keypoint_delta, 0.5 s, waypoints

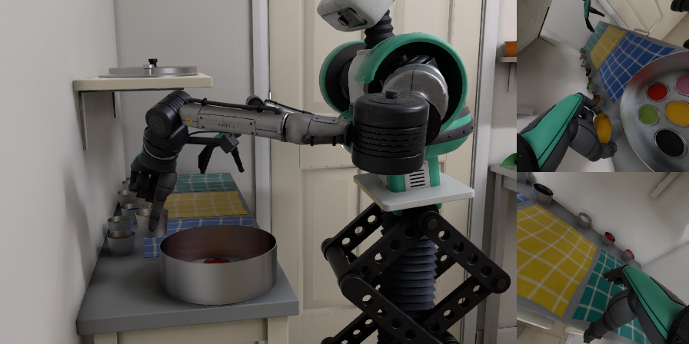R -117 329 1602, 0 100 0, -100 0 -6, 96, tips 15 -12 123, 21 106 124, 4 106 125, -13 107 122, -28 104 102. L -191 272 913, -26 96 -6, 19 -1 -98, 34, tips 15 -11 124, 15 -74 125, 6 -45 63, -10 -43 56, -22 -42 51. Base. Camera 1211, 0 21 98, 100 2 0

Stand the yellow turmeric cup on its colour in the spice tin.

R500500500 L593506499498500516504499485t500489499i501511498m500500500r500500500l501501501
